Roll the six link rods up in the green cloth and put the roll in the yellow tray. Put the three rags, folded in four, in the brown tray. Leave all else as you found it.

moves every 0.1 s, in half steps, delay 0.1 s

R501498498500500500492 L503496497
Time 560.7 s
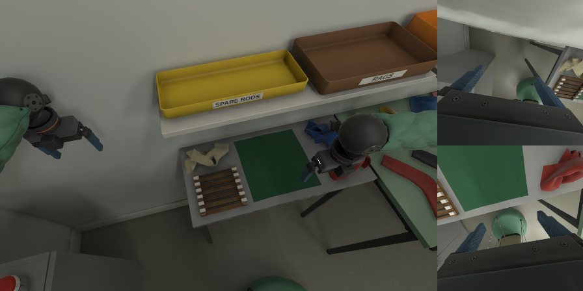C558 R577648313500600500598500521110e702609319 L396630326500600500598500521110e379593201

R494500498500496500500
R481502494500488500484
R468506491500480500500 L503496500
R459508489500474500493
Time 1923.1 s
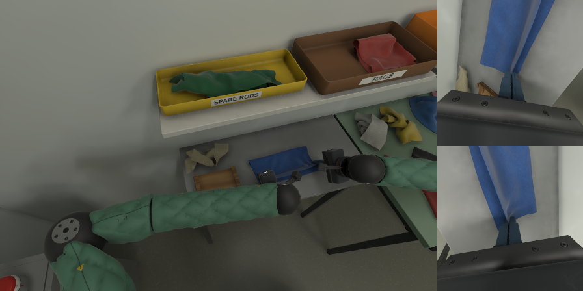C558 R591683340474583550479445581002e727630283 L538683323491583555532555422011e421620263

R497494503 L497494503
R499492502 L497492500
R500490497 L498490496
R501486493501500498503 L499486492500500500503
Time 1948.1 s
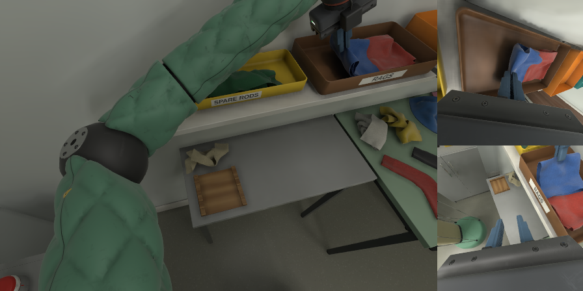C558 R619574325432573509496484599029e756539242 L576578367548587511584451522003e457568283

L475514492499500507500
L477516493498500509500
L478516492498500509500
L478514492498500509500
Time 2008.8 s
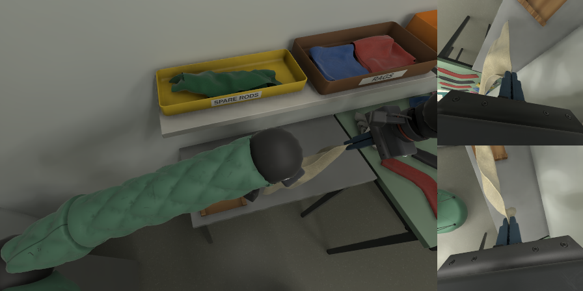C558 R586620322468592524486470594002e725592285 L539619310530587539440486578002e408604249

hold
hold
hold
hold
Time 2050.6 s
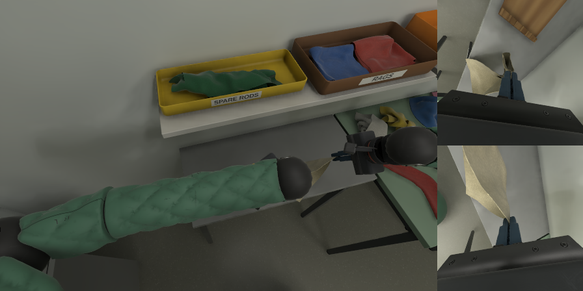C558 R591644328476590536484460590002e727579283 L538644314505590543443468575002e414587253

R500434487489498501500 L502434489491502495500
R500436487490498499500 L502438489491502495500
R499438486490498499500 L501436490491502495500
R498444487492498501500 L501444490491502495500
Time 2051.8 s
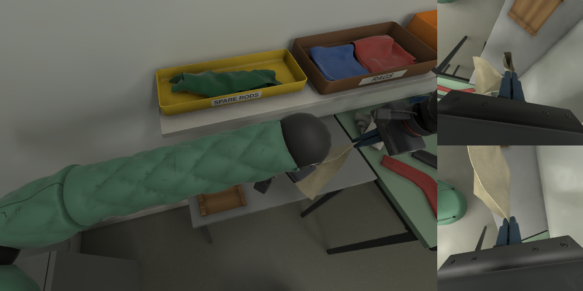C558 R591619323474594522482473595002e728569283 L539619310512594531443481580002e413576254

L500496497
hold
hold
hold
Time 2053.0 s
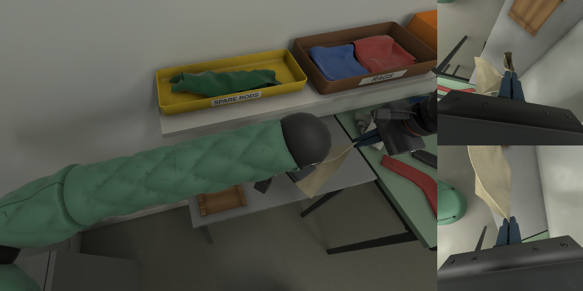C558 R591620323474594522482473595002e728569283 L539620310512594532443481580002e413576254

R495536509506502500500e489514509 L496536510506500502500
R495544512506502500500e489520509 L495542512506498502500
R497546513508502499500e491524508 L494548513507498504500
R495548515510502501500e492526506 L494550513507498504500
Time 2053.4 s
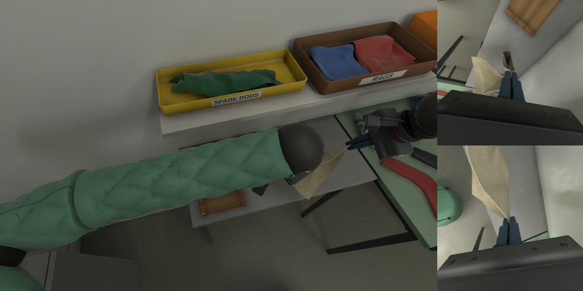C558 R591628326475593526483469594002e728572284 L538628313511593535443477579002e413581254

R495552515510502501500e488528508 L495552515507498504500
R494550516508500499500e489526509 L494550516509498505500
R496550517508500499500 L494550516509500505500
R496546517510502501500 L493546518510500504500
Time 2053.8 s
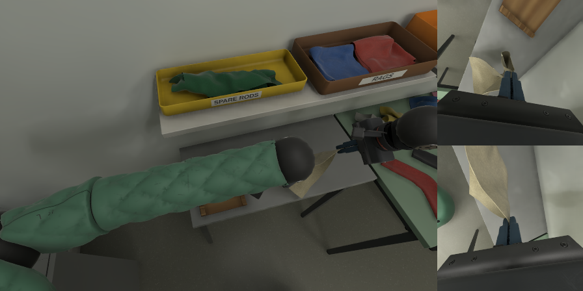C558 R590638329475591532484464592002e727576284 L537638316507591540443471577002e414585254

R494544519510502501500 L493544518509498502500
R494542522511502499500 L493542520509498505500
R495540524510502498500 L493538526509498505500
R493538526511502499500 L493540526509498505500
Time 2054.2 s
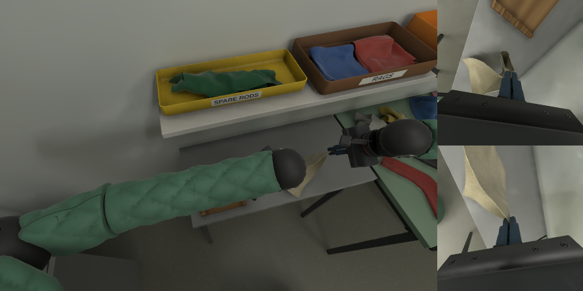C558 R589649335475589539485457589002e724582286 L536649321504589546443464574002e416591254

R492538528510502501500 L493540526510498504500
R493538523510502501500 L492538525510498504500
R494534519511502499500e482522511 L493536518509498505500
R496534510513502500500e485520508 L495534512509498505500
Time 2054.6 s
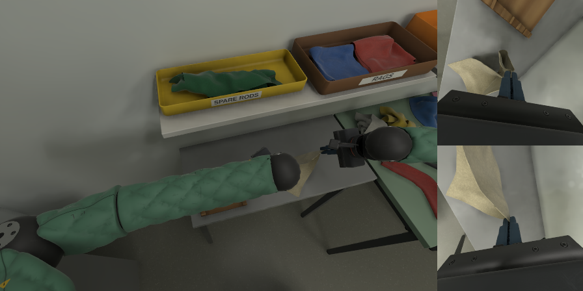C558 R588658340476586545486451586002e722587287 L535658327500586551443458571002e418595255

R499530502510502501500 L497530500510498504500
R501530490510500501500 L501530490510500504500
R503526479510500501500 L503526479510500504500
R506526471510502501500 L504528471509498505500
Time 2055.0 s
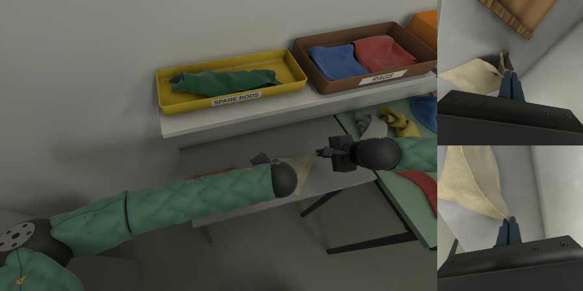C558 R588665340476582551486445582002e722591286 L535665327498582557444452568002e419600254

R506526468510502501500 L506526468509498505500
R503526469513500500500 L506524468510498504500
R505524470514500502500 L505524470512498505500
R506522471514502502500 L502524470513498506500e508536491
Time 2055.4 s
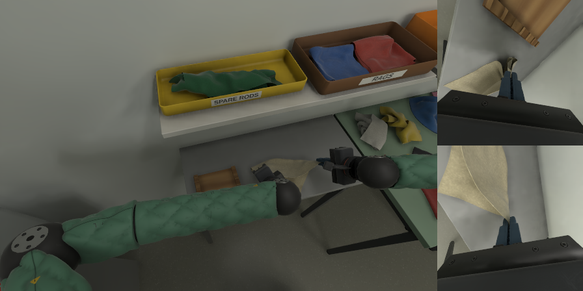C558 R590671334476578558487438578002e723597282 L536670321494578562445446563002e420605253

R505522470514502502500 L505524470515498505500
R505522470517502502500 L505522470516498506500
R505520470519502503500 L505520470516498506500
R505518473519502503500 L506518471517498504500
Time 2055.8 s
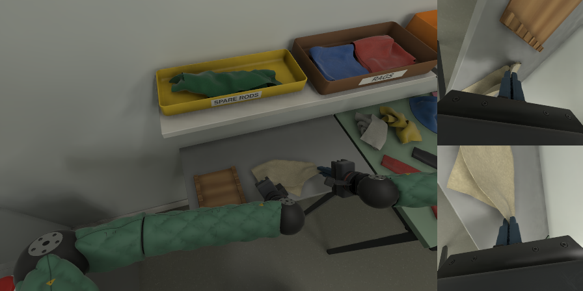C558 R591676329476571566489430571002e725603279 L537676315490571570447437557002e422613251

R505516473519502503500 L505516473517498504500
R505514473517502504500 L504514471519498506500
R505512473519502506500e500524487 L504512474519498506500
R504510474517502504500e498524490 L504512474517498504500
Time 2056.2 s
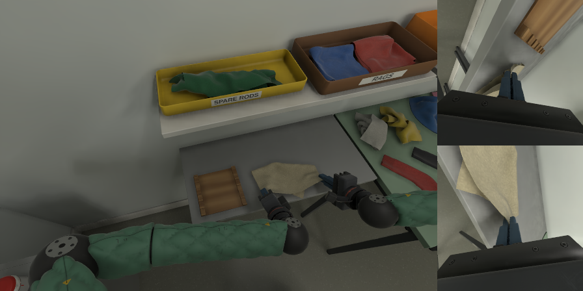C558 R592680323475561575493422562002e726608275 L538679310487561578448429547002e424619250

R503508479516502503500 L503508479516498503500
R500504484513502503500 L502504483513500503500
R499502489
L500500494503500500500
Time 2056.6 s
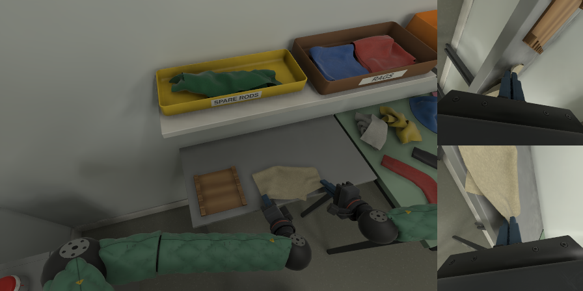C558 R593682320474553581496416554002e726612272 L539681306485553584450423540002e426622249

hold
hold
L498496499500500500510
L497494500
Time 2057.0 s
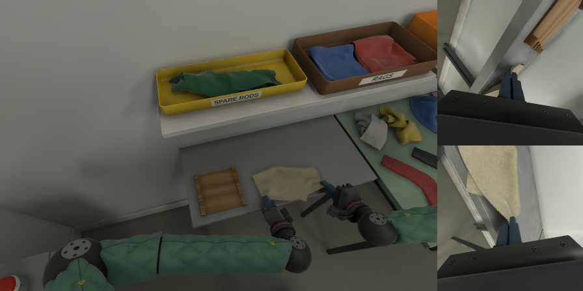C558 R593682319474553581496416554002e726612272 L539681306485553584450423539002e426622249

L496492499
L497492497
L497494497
hold
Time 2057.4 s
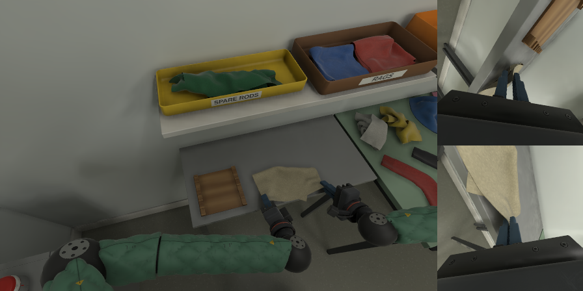C558 R593682319474553581496416554002e726612272 L539680306485553584450423539012e425622249

hold
hold
L500498497500500500494
L500498497500500500494
hold
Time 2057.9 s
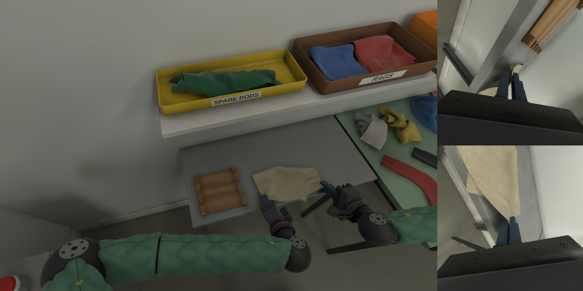C558 R593682319474553581496416554002e726612272 L539680306485553584450423540002e425622249

L498498499500500500505
L500498497500500500495
hold
hold
hold
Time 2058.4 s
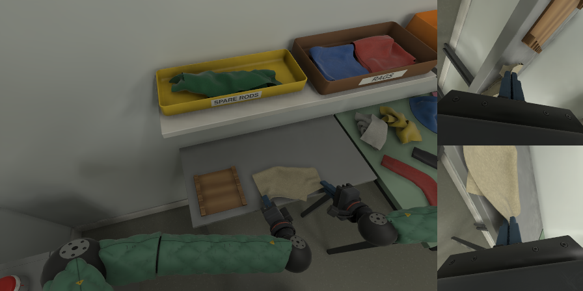C558 R593682319474553581496416554002e726612272 L539680306485553584450423540002e426622249

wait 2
R497486503496498499500 L497486503496500499500
R498474509490498496500 L496474507490500496500
R495462515485498495500 L497466513485502495500
R494458516483498496500 L497462516483502496500
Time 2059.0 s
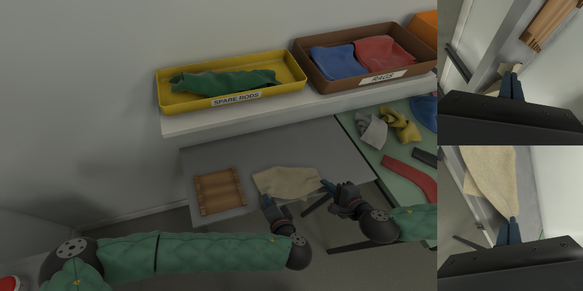C558 R593679321474557578494418557002e727608274 L539677307486557581449426543002e424618250

R494452516480498496500 L496456517480502493500
R497452513479498497500e500452521 L497452513478502492500
R496448507479498497500 L498452509480504493500
R496446505479498497500 L499450504480504493500
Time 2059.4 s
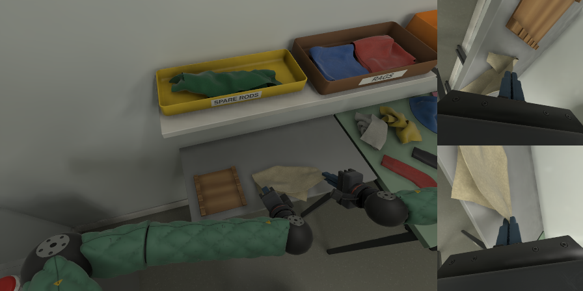C558 R592671324475567570491426567002e727602277 L538670310489567574447434552002e422612251

R497448497480498496500 L498450499480502493500
R498448496480498496500 L501446496480502493500
R500446494479496497500 L501446493481504491500
R501442493477496499500 L501444493481504491500
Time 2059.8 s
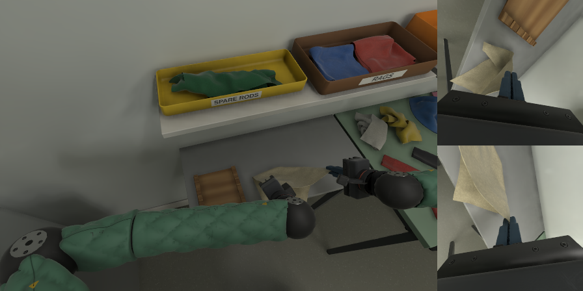C558 R592659324475578558488438578002e728591279 L538659311495578562445446564002e418602252

R499440492477498499500e500454513 L499440492479502490500
R498440490479498497500 L499440492481502491500
R498442490480496499500 L499442492482504490500
R499442489480496499500 L501444490482504490500
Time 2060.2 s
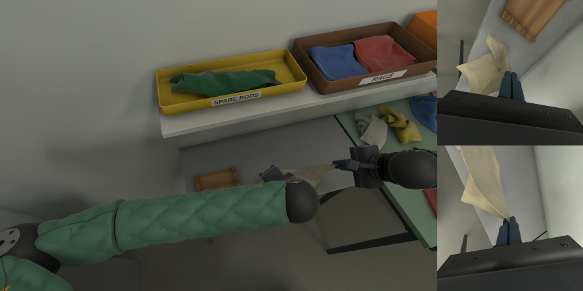C558 R592649323475585546487450585002e729584280 L538649310500585552443457570002e416596252

R500444487479496497500 L503446487481504491500
R502444483479496497500 L503444484480504493500
R503444479479496497500 L503442479478504492500
R502444473479496497500 L502444473478504492500
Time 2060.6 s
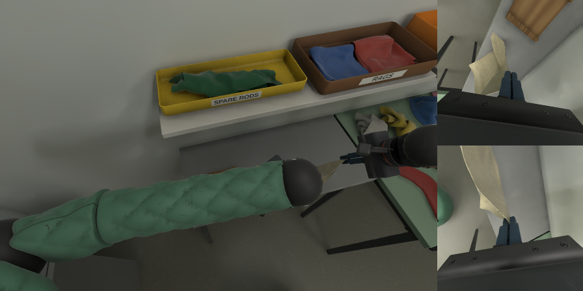C558 R593637320475592531483464592002e730576281 L539636307508592539443472578002e413587252

R504444471479496497500 L504446471481504491500
R502452473480496499500e498476506 L505452473482504493500
R501460477483498498500e492478509 L504460477485504495500
R502468483489498498500 L503468481488502495500
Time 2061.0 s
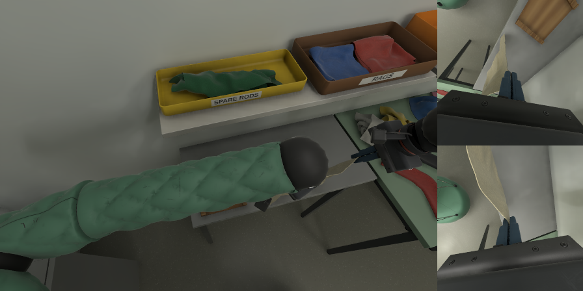C558 R593626315475595517480478596002e730571281 L540626302514596526444486582002e412582252

R500482487493498499500 L502482489
hold
R498498496498500499500
hold
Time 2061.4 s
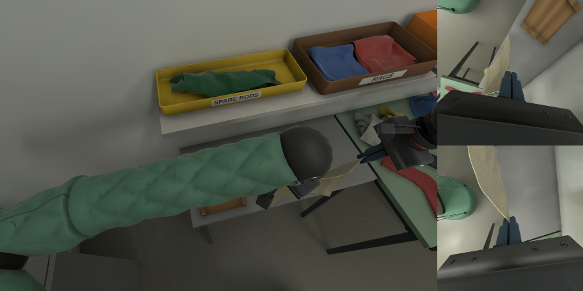C558 R594623313476596512479482596002e730570281 L541623300516596522444490583002e412581252

hold
hold
hold
hold
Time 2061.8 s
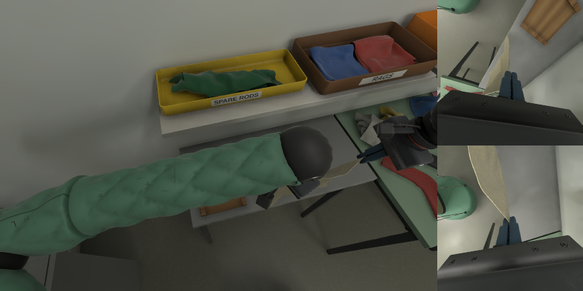C558 R594623313476596512479483596002e730570281 L541623300516596522444490583002e412581252

hold
R498496499
R500500494498500499500 L500502494498502499500
R502510486496498499500 L500510484496502499500
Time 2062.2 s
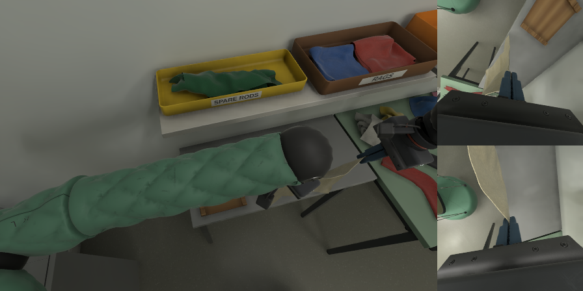C558 R594623313476596512479483596002e730570281 L541623300516596522444490583002e412581252

R503520476491498498500 L503520476491502498500
R505526470489498498500 L505528470489502498500
R504528471490498496500 L505530470490502496500
R503530476491498498500 L504528474490502496500
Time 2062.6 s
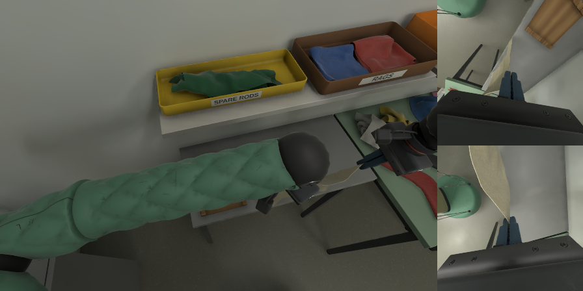C558 R595628309478597506478489597002e730572281 L542628296517597516446496584002e412585251

R502526483494498498500 L502526483
R501522496498500499500 L498524496
R496520507503500500500 L496522507504500501500
R494518519507502501500 L494518519507498504500
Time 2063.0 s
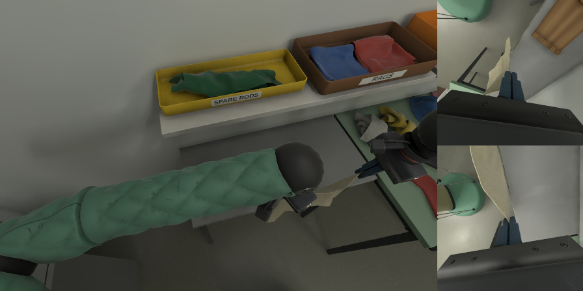C558 R595634307479598503477492597002e730574281 L542634294518598512446499584002e412588250

R492518528510502501500 L492516528510498504500
R492516533513502500500 L491516532512498505500
R491516535514502502500e488508511 L490516533513498503500
R491514535516504503500e489506509 L491516535515496505500
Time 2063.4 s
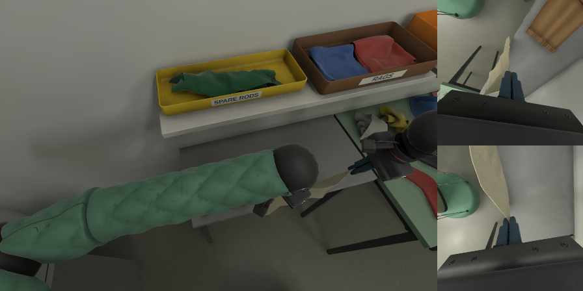C558 R594638312478597509478486597002e729576282 L541637299515597518445493583002e413589251

R491516535516504503500 L490516536515496505500
R491518535516504503500 L490520536515496505500
R490520536516502503500 L490520536515498505500
R489520538519502503500 L490520536517498504500
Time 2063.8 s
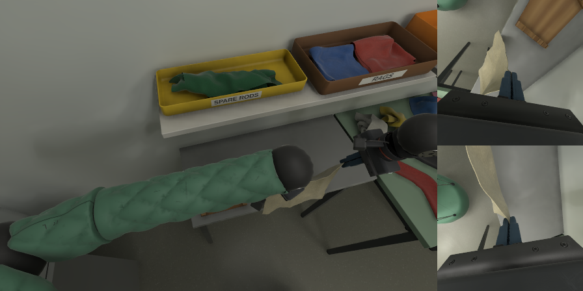C558 R593642320477595520481476595002e728577283 L539641307512595528444483581002e413591251

R490520539519504503500 L490520539519496506500
R492522540519504503500 L489522541520496507500
R492522540520504504500 L489522541519496506500
R490520539520504504500 L489520538519496506500
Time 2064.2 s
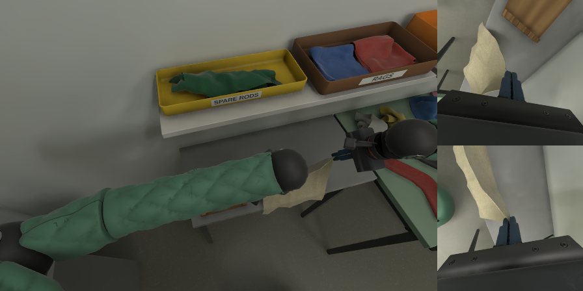C558 R591648330475591533484462591002e726582284 L537647317507591541443469576002e415594252

R489520538519504503500 L490520536519496506500
R489518538517502502500e483516514 L490520536519498506500
R491520535517502502500e485518511 L490520536516498506500
R491520535517502502500e482520511 L491520535515498505500
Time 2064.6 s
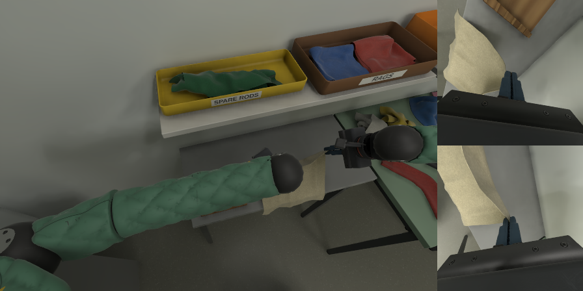C558 R589652338474586545487451586002e724585285 L535652325502585552443458571002e416597252

R492520533517502502500 L491520535515496505500
R491516532516502500500 L492520533513498506500
R491516532514502502500 L491518532513498506500
R491512532513502500500 L491512532512498505500
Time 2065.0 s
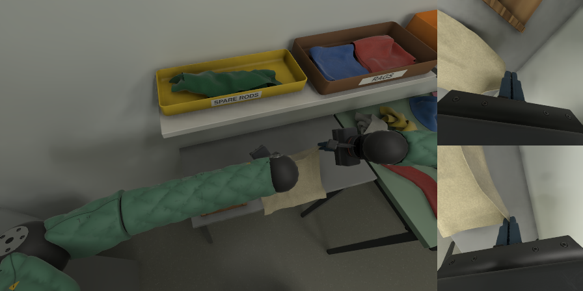C558 R587657345474581553488443581002e722589286 L534656332498581559443451566002e418599253

R492508530510502501500 L491508529509498505500
R492506528508502499500 L492504528507498504500
R494504529 L494504529506500502500
R491502529506500500500 L492502530506500502500
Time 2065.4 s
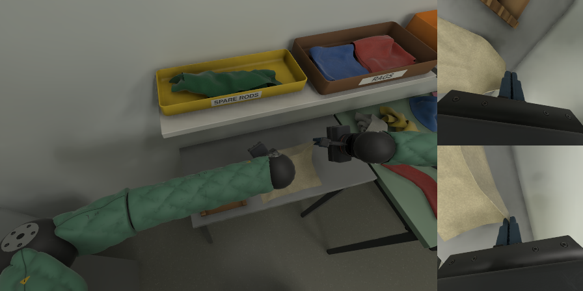C558 R586660352475576559489437577002e719592288 L532659339495576564444444561002e420600255

R491500529506500500500 L491502529505500504500
R491500526506500500500e480502517 L492500525
R495500524 L493500523504498501500
R496498517503502500500 L494498519
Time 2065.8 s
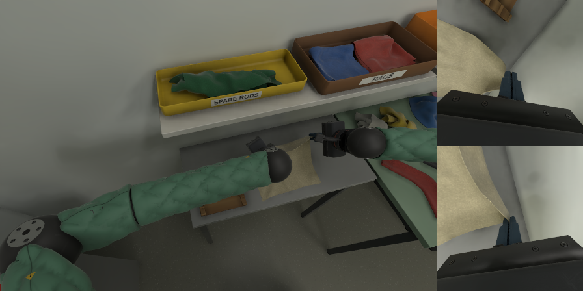C558 R584660359475574562489434575002e716592290 L531660345493575566445442560002e421600256

R495498512503502500500 L497498513
R496496505503500500500 L498496506502500501500
L498498499
R500496497
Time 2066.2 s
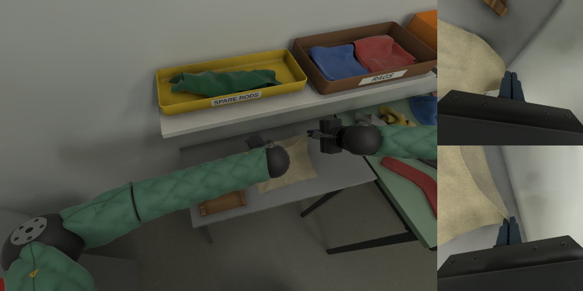C558 R584661361475574563490433574002e715593291 L530660348492574567445441559002e422600257

hold
hold
R500498494498498499500 L499498492497500500500
R499500489495496496500 L502500483494500500500
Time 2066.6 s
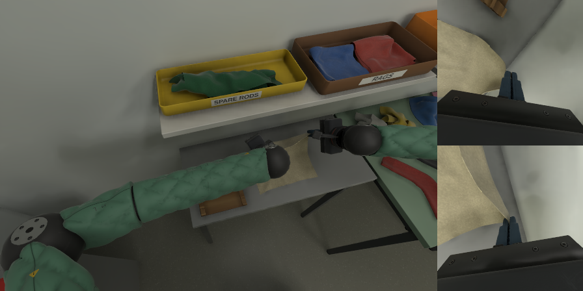C558 R584661361475574563489433574002e716593291 L530660348492574567445441559002e422600257

R500500482491494495500 L504500474492498501500
R501502477490494496500 L506502468489498501500
R504502477488492495500 L506502466486498501500
R504504477488492495500 L506504466489498501500
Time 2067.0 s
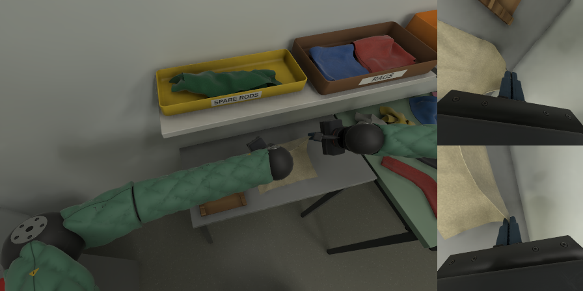C558 R585662357475579556483440578002e716590291 L531661342491579560445446563002e422599257

R503506479490494496500 L506506468490498499500
R503510476491496495500 L505512470490500499500
R503514476493498496500 L504514474490502499500
R504518477493498496500 L503518476493502499500
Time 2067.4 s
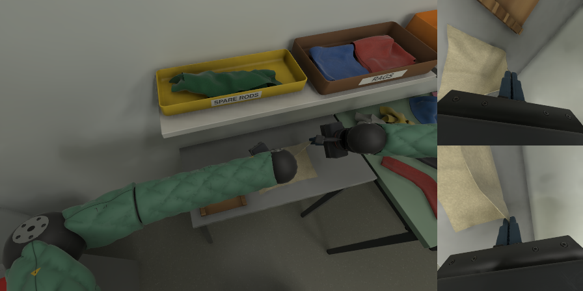C558 R585664353475583550479445581002e717590291 L533664336491583555445450567002e422600257

R504522477494498498500 L504522474494502500500
R504524477496498499500 L504524474494504500500
R505526473 L506526471
R505526470 L506528468500504503500
